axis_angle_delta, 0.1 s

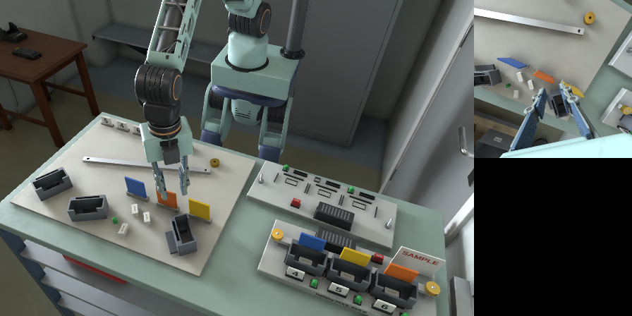R 605 1 995, 0 1 -100, -61 79 1, 33. Base. Camera 1070 284 1616, -69 -20 -70, -32 95 5

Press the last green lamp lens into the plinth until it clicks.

position: 2.7 -4.9 -0.2; rotation: -0.05 -0.10 0.99 4.5
base: 0.0 0.0 0.0
